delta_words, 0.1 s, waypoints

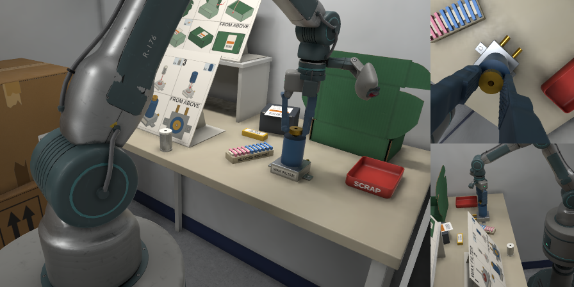R 233 306 792, 0 100 -1, 98 0 -21, 32. Camera 432, 1 41 91, 100 -3 0

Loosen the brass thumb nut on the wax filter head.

R left 6 up 1 away 15 ccw 57 close 5
